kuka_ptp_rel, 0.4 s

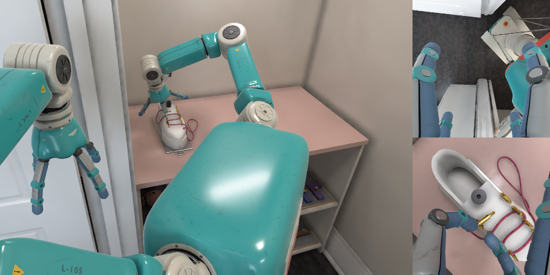R joints 120 80 -123 103 -87 82 85, 465 -472 123, 1 -41 -91, -68 67 -31, 17, tips 0 -15 111, 96 0 109, 0 15 112, -94 0 111. L joints 149 73 -94 116 -36 96 -19, 282 191 353, -1 0 -100, 0 -100 0, 126, tips 0 73 123, 73 0 123, 0 -73 123, -73 0 123. Torso joints 320. Base. Camera -97 507 761, 30 -77 -57, -92 -39 5

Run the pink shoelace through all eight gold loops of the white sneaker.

R: PTP_REL {A1 -0.54, A2 10.92, A3 0.50, A4 9.10, A5 -8.56, A6 -10.96, A7 -3.06}
R: GRIP(16.6)
R: SET_ring({ring_x 1.2, ring_y 0.0, ring_z 0.7})
L: PTP_REL {A1 -0.05, A2 0.04, A3 -0.02, A4 -0.02, A5 -0.04, A6 0.01, A7 -0.07}
